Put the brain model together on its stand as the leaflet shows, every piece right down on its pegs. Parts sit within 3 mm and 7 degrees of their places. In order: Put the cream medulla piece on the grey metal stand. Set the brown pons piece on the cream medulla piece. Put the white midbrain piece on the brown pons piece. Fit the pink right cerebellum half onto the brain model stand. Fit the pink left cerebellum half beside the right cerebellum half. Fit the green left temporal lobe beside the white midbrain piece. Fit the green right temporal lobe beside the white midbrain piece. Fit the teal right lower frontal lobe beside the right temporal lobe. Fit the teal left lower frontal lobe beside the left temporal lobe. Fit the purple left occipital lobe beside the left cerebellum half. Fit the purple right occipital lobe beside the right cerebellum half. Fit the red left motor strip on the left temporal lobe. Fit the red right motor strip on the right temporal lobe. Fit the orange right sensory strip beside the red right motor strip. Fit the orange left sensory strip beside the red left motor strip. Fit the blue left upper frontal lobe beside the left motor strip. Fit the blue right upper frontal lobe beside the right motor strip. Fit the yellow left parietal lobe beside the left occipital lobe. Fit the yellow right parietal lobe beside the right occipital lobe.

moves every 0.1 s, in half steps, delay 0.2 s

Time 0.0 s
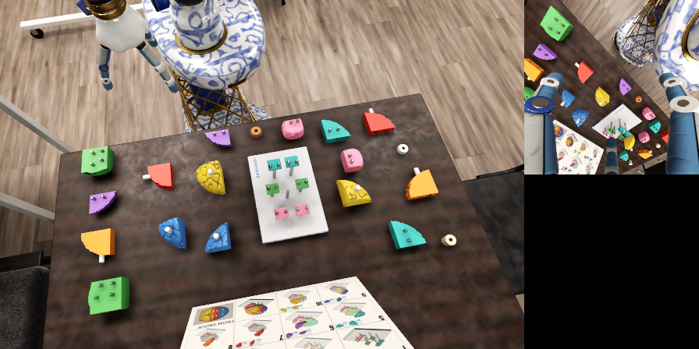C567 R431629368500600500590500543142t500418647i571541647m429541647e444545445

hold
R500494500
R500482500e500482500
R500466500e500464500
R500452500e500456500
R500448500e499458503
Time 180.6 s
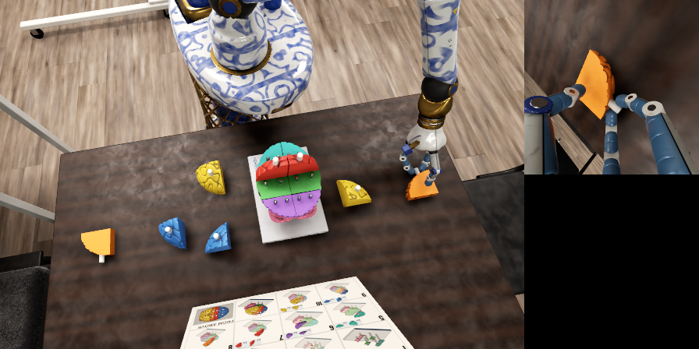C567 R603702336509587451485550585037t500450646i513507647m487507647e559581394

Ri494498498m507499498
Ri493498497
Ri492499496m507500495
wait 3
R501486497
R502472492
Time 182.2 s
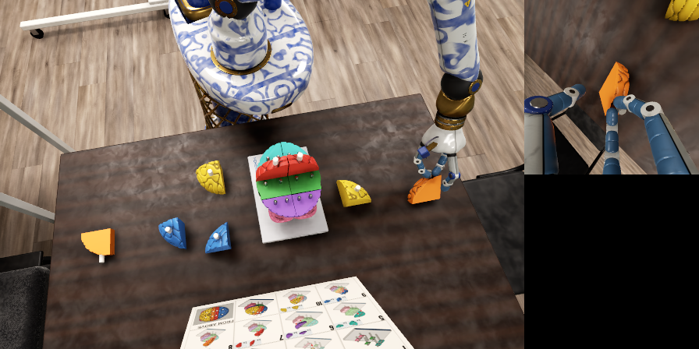C567 R605688326508588453484547587031t500450646i508506645m492507644e552572382

R510494453550500507500
R509498458548500507500
R505500471537498505500
R502502482524498503500
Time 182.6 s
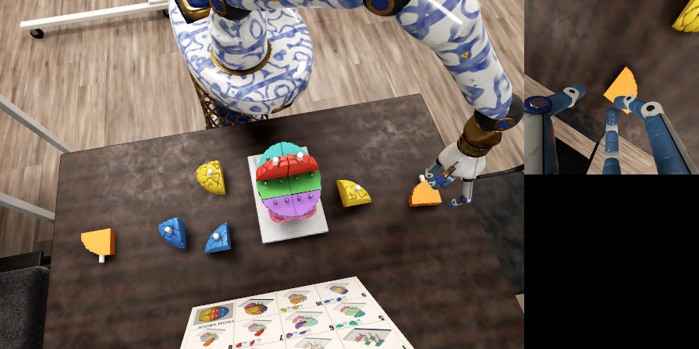C567 R606685317503598481483520597034t500450646i511506646m489506646e543578357

R502504492513500501500
R501508497
hold
hold
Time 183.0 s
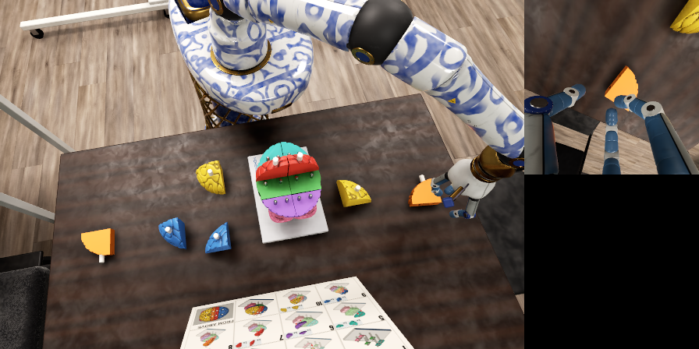C567 R607685313500600500482500598035t500450646i512507646m488507646e542591349

hold
Rt500521500i510506500m490506500
Rt500521501
Rt500521500i510506500m490506500
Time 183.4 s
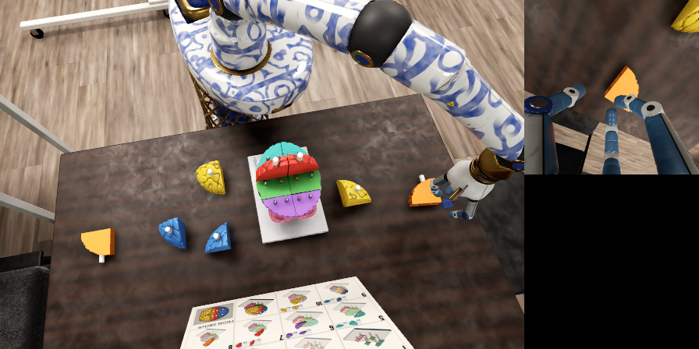C567 R607686313500600500482500598035t500450646i512507646m488507646e542591349

Rt500509500
hold
hold
hold
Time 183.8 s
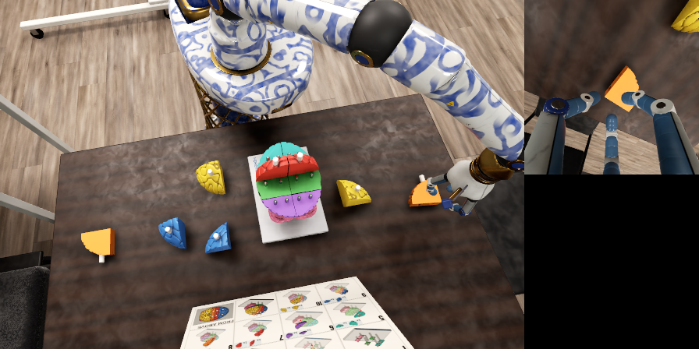C567 R607686313500600500482500598036t500473647i522513646m478513646e542591349

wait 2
R500486500t500506500i496498500m504498500
R499474503497500499500
R499468520487502499500t500506500i496498500
R496474541477506498500t500502500i499499500m501499500
R494486564463508498500t500508497i491495496m509495496
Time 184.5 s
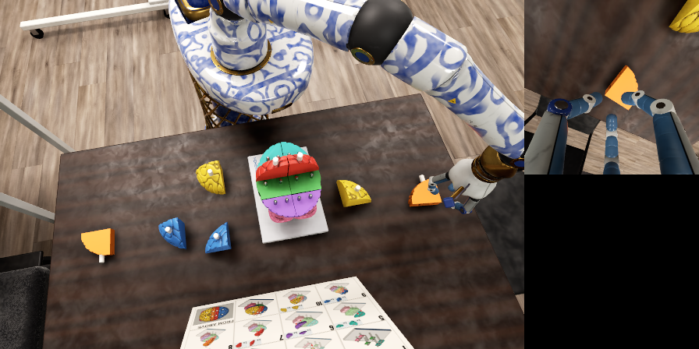C567 R607684313500600500482501598031t500477647i521512647m479512646e541589349

R492504579455510496500t500501500i498499500m501499500
R494528578456510495500t500505498i494497498m506497498
R495548568462508494500t500497501i503501502m498501502
R495554551469506497500t500497501
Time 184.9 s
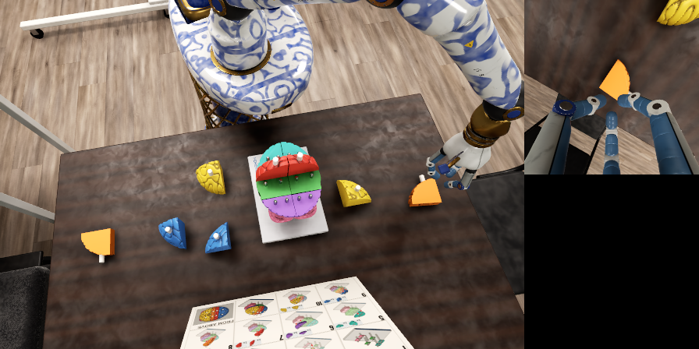C567 R606681324502597475488525596018t500483645i515509645m485509645e544572364

R498552540476504497500e546532592
R499538527484504498500e533530569
R500524514490502499500e519522543
R499512506e509512521
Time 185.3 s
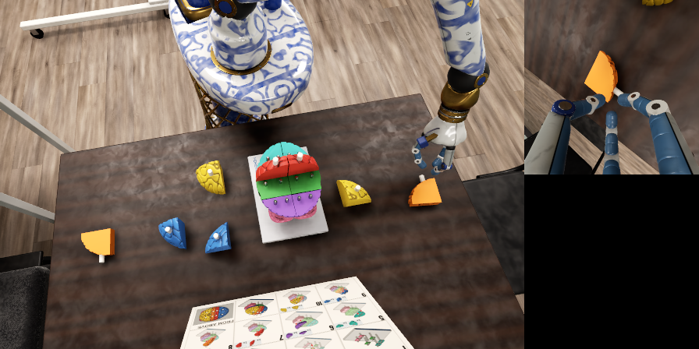C567 R605691335503589454494546589022t500480647i517509646m484509646e554574385

R499504503e503504508
Re501502502
hold
hold
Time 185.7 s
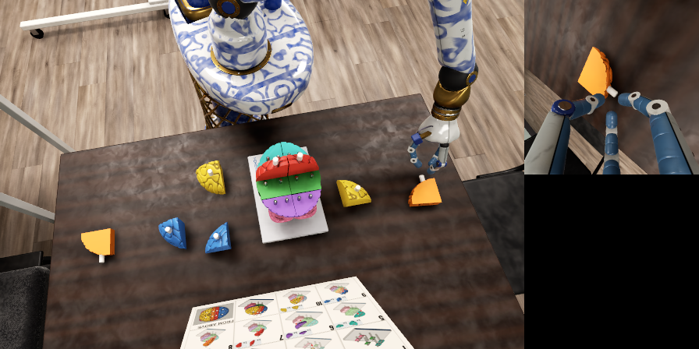C567 R605694337503587450495550587023t500480647i517510646m483510646e557577391

hold
Rt500482500i501501500m498501500
Rt500480501
Rt500480500
Rt500482499
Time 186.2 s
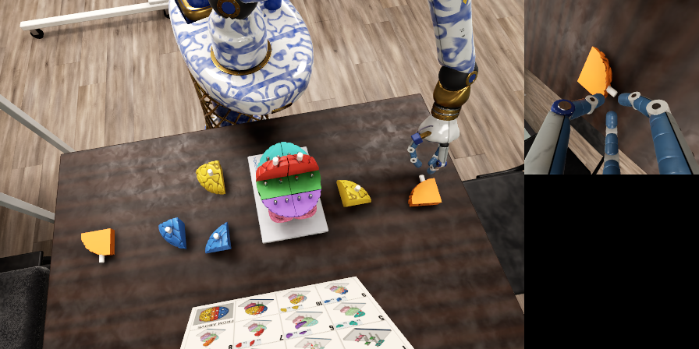C567 R605694337503587450494550587025t500477647i518510647m483510646e557577391

hold
hold
hold
hold
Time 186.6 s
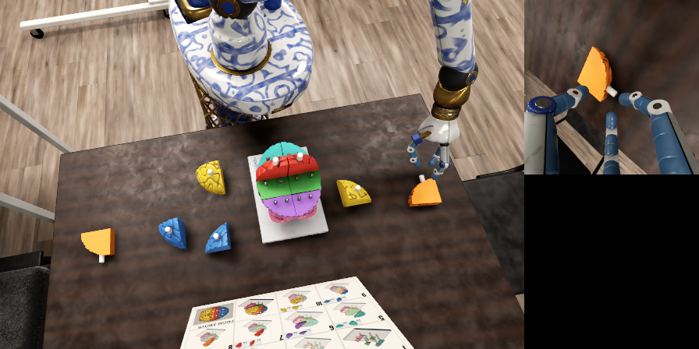C567 R605694337503587450494550587044t500452647i518510647m482511646e557577391

hold
R498512489
R498522479
R498528475
R500528478499498498500
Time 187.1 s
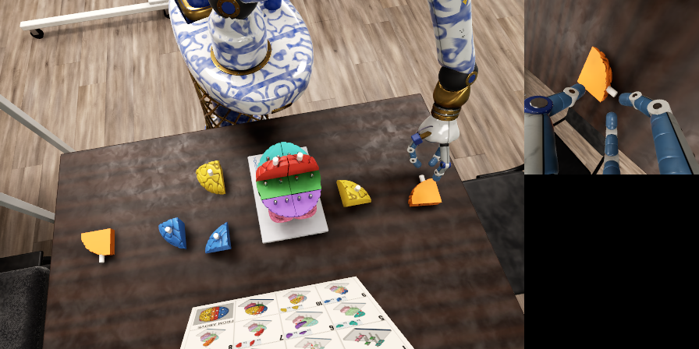C567 R605695336503587450494550587046t500449646i518510647m482511646e557577390

R500526481
R501518487
R500510493
hold
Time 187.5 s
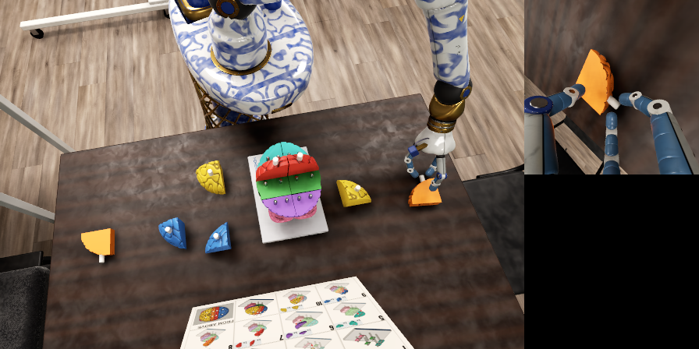C567 R605701332504587450494550586046t500449646i518510647m482511646e559583388

hold
hold
Ri493496500m507496500
hold
Ri494497500
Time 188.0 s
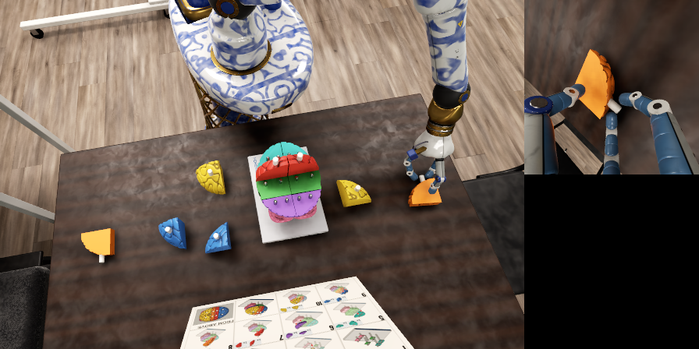C567 R605703331504586450494550586046t500449646i518510647m482511646e559584387

hold
Ri497499499m503498499
Ri496498499m504498499
Ri495498498m506497498
Ri494498498m507497498
Ri493499497
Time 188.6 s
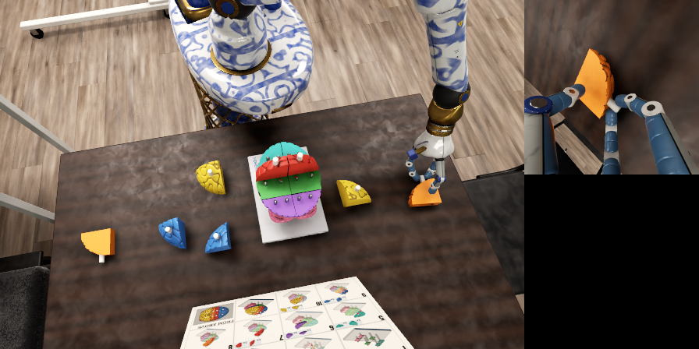C567 R605703331504586450494550586037t500449646i513507647m487507647e559584387

Rm507499497
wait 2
R499486496
R500472493
R500458486
R501450476
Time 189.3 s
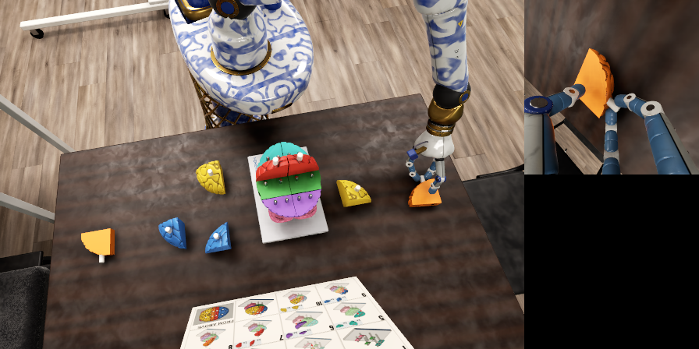C567 R605702331504586450494550586036t500449646i513506647m488506647e559583387

R503448465
R503454457501502502500
R504462452510502501500
R504470447520500501500
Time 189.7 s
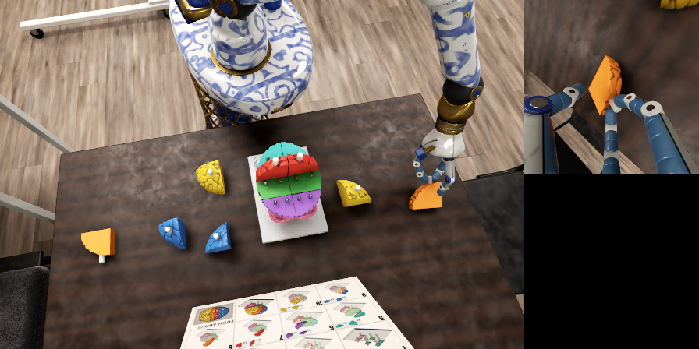C567 R606692326504586450494550586036t500449646i512506647m488506647e555577383

R502478446535500503500
R503484450547500505500
R505488453550498503500
R504496459549498501500i504501502m495501502
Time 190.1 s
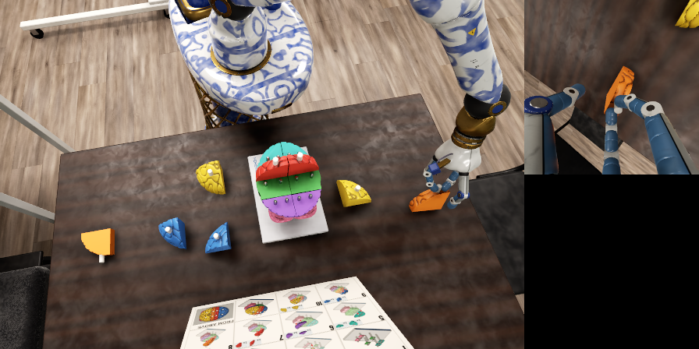C567 R606686316502593463494537593035t500449646i511506647m489506646e548576367

R502500470537500502500m495501502
R500502481524500501500
R500504493512500500500
R499506496i501500500
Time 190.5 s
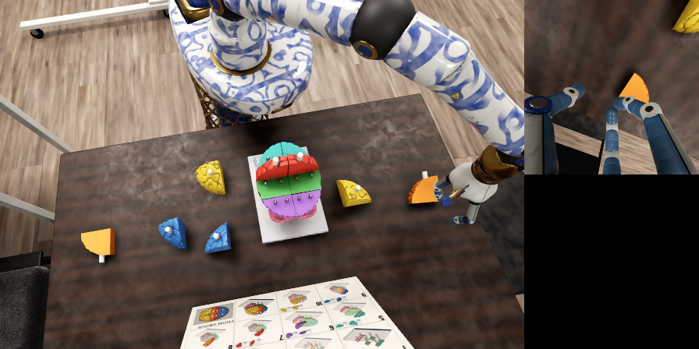C567 R607684308499600494493506600033t500449646i510506646m490506646e542590349

hold
R500502500
hold
hold
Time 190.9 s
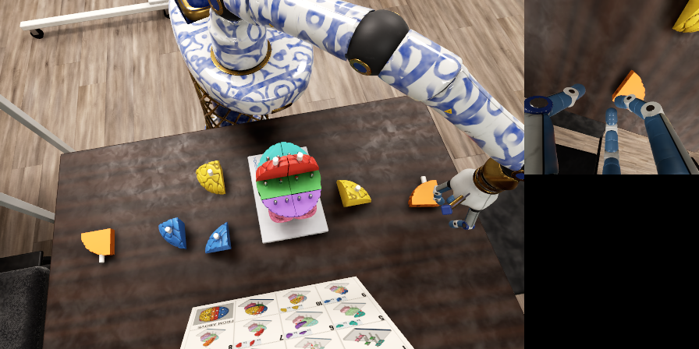C567 R607685307500600500493500600035t500449646i512507647m489506647e542595348

Rt500521501i510506500m490506500
hold
Rt500521500i510506500m490506500
hold
hold
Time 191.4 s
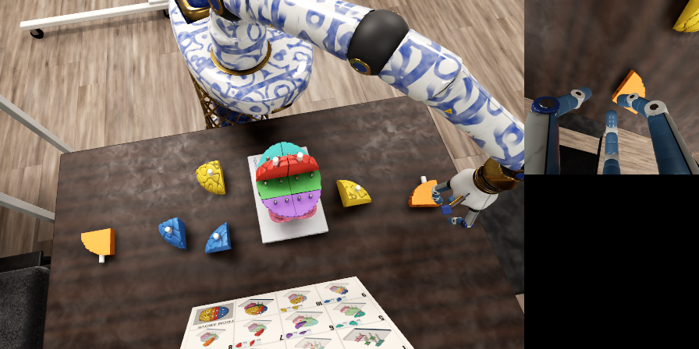C567 R607685307500600499493501600035t500464647i517510647m483510647e542595348

hold
hold
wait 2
R498486501t500505500i496497500m505497500
R499472506497500499500
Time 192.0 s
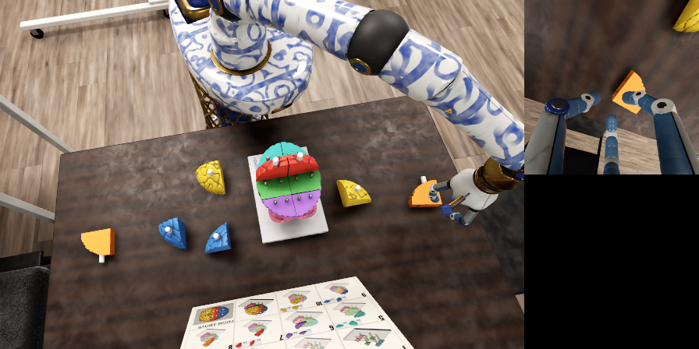C567 R607685307500600499493501600037t500473647i523513647m477513647e542595348

R499468524490502499500t500505500i496497500
R501474545478502500500t500504499i494497498m505497498
R500490569467504500500t500513494i485491492m515491492
R498508585460504498500t500504498i495498498m505497498
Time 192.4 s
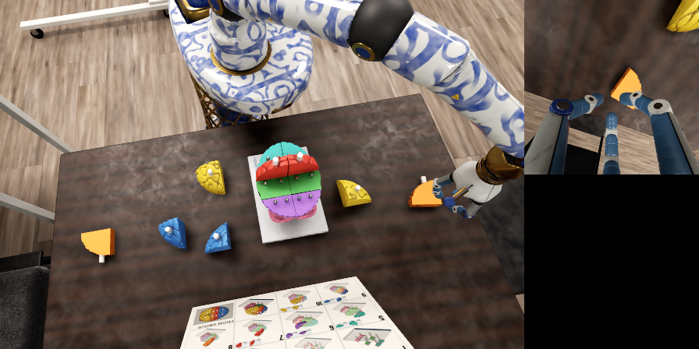C567 R607680310500600494494506600027t500478647i519511647m482510647e541588349

R497534586460504498500t500498501i503502502m497502502
R497556579463504498500
R498560566468504499500
R500552555473504499500t500499501i502501501
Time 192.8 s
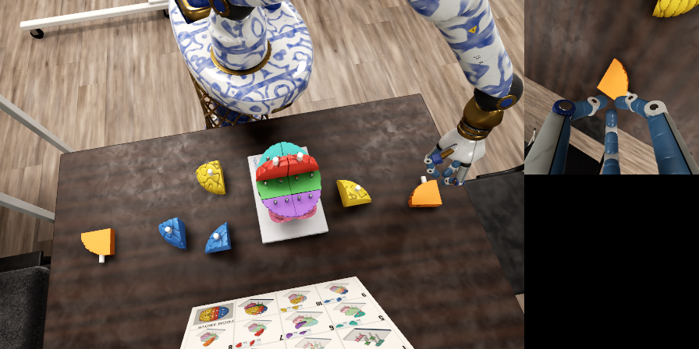C567 R607684326501594467497533594016t500482645i514508645m487508645e546573367

R500536536480502499500
R500522522488500500500
R499510510
R501504504
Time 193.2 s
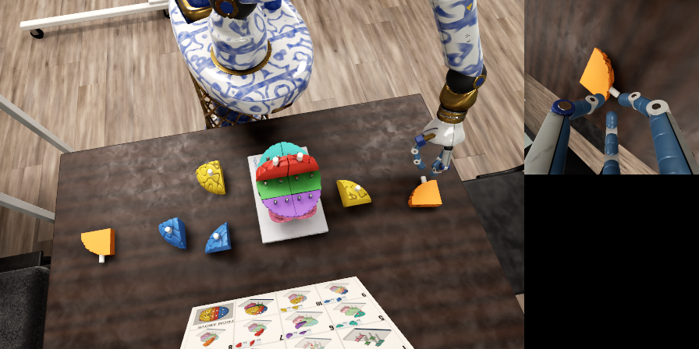C567 R607694335501587451499549587024t500480647i517510647m483510647e556577386

hold
R498500501
hold
hold
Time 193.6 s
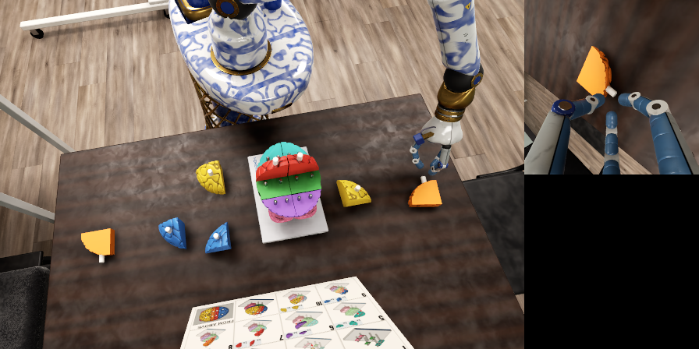C567 R607695336501587450499550587024t500480647i517510647m483510647e557578388

hold
Rt500482500i501501500m499501500
Rt500480501
Rt500480500
Rt500482499
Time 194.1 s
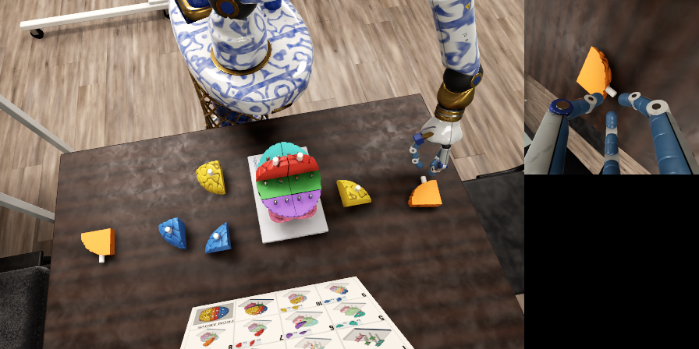C567 R606695336501587450499550587029t500472647i518510647m482510647e557578388

hold
hold
hold
hold
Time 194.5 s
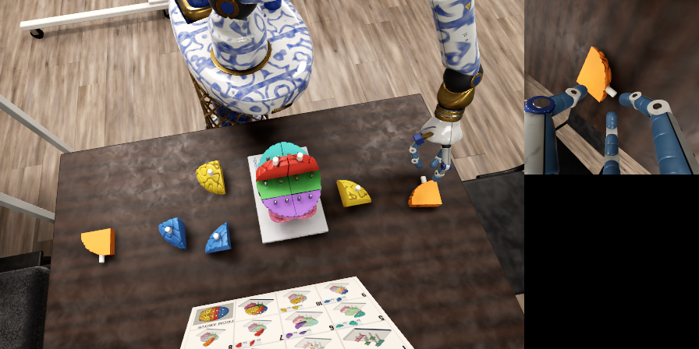C567 R606695336501587450499550587045t500451646i518511647m482511647e557578388

hold
R500510488
R497520478497502499500
R497528473
R499528477
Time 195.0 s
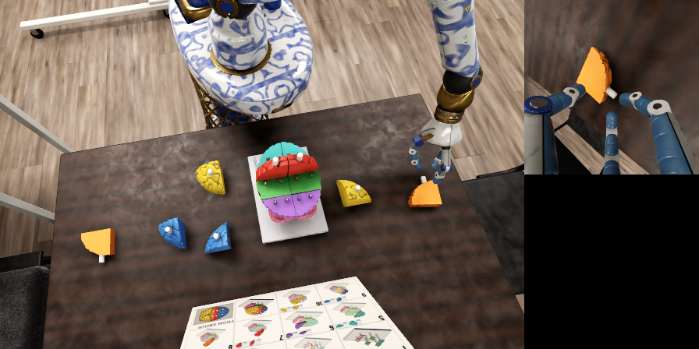C567 R606697334500587450499550587046t500449646i518511647m482511647e558580387

R500524481
R500520486
hold
hold
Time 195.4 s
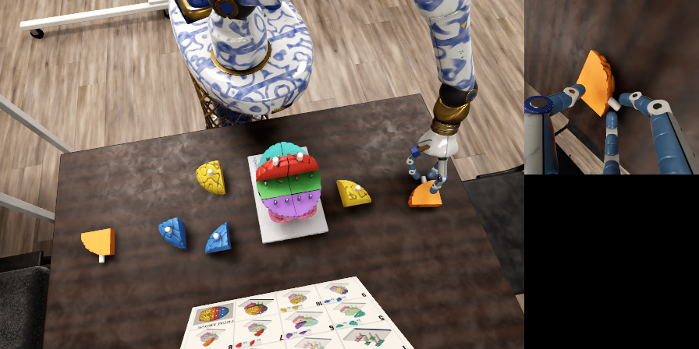C567 R606702330500586449500551586046t500449646i518511647m482511647e559584385

R500498500
R500500500
Ri494496500m506496500
hold
hold
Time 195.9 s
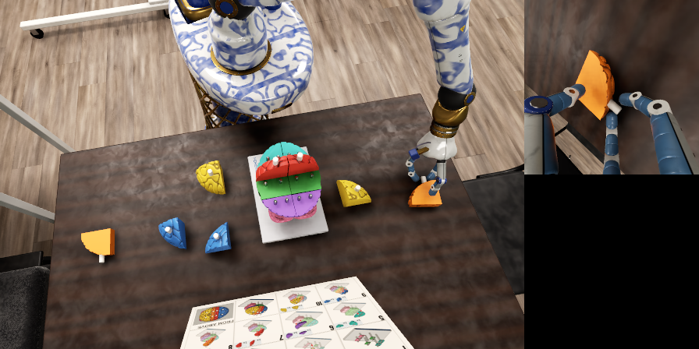C567 R606703330500586449500551586046t500449646i518511647m482511647e559586385

hold
Ri497499499m503498499
Ri496498499m505498499
Ri494498498m506497498
Ri493497498m507497497
Ri492498497m507498496
Ri491498497m508499496
